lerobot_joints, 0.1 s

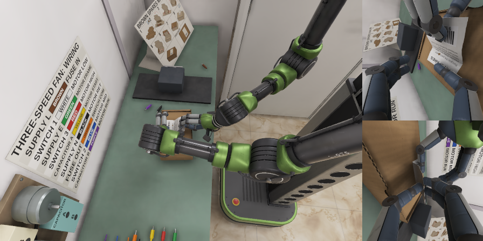R joints -45 -8 102 -23 -78 48, 494 -7 961, 93 -6 -37, 37 5 93, 0, tips 0 -7 144, 12 7 146, -12 7 146. L joints -8 18 75 22 -95 -69, 567 -7 962, 7 -86 -50, -22 47 -85, 47, tips 0 31 145, 12 -33 146, -12 -33 147. Torso joints 756. Base. Camera 425 430 1706, 9 -52 -85, -99 -12 -4
{"right_j1.pos": -44.7, "right_j2.pos": -8.0, "right_j3.pos": 102.1, "right_j4.pos": -23.4, "right_j5.pos": -77.7, "right_j6.pos": 47.8, "right_grip.pos": 0, "right_thumb_x.pos": 0.0, "right_thumb_y.pos": -7.3, "right_thumb_z.pos": 144.4, "right_index_x.pos": 11.5, "right_index_y.pos": 7.0, "right_index_z.pos": 146.2, "right_middle_x.pos": -11.5, "right_middle_y.pos": 7.1, "right_middle_z.pos": 146.4, "left_j1.pos": -7.9, "left_j2.pos": 17.6, "left_j3.pos": 75.5, "left_j4.pos": 21.6, "left_j5.pos": -95.0, "left_j6.pos": -69.2, "left_grip.pos": 37, "left_thumb_x.pos": 0.0, "left_thumb_y.pos": 31.3, "left_thumb_z.pos": 145.0, "left_index_x.pos": 11.5, "left_index_y.pos": -32.7, "left_index_z.pos": 146.3, "left_middle_x.pos": -11.5, "left_middle_y.pos": -32.5, "left_middle_z.pos": 146.8, "t1.pos": 756.2, "forward.pos": 0.0, "left.pos": 0.0, "turn_left.pos": 0.0}

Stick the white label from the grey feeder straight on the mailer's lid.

{"right_j1.pos": -44.5, "right_j2.pos": -7.8, "right_j3.pos": 102.0, "right_j4.pos": -23.2, "right_j5.pos": -77.6, "right_j6.pos": 47.6, "right_grip.pos": 3, "right_thumb_x.pos": 0.0, "right_thumb_y.pos": -11.3, "right_thumb_z.pos": 144.4, "right_index_x.pos": 11.5, "right_index_y.pos": 11.0, "right_index_z.pos": 146.2, "right_middle_x.pos": -11.5, "right_middle_y.pos": 11.1, "right_middle_z.pos": 146.4, "left_j1.pos": -7.8, "left_j2.pos": 17.6, "left_j3.pos": 73.6, "left_j4.pos": 21.7, "left_j5.pos": -93.7, "left_j6.pos": -69.8, "left_grip.pos": 65, "left_thumb_x.pos": 0.0, "left_thumb_y.pos": 66.7, "left_thumb_z.pos": 142.9, "left_index_x.pos": 11.5, "left_index_y.pos": -33.1, "left_index_z.pos": 146.3, "left_middle_x.pos": -11.5, "left_middle_y.pos": -32.8, "left_middle_z.pos": 146.9, "t1.pos": 755.1, "forward.pos": 0.0, "left.pos": 0.1, "turn_left.pos": 0.0}
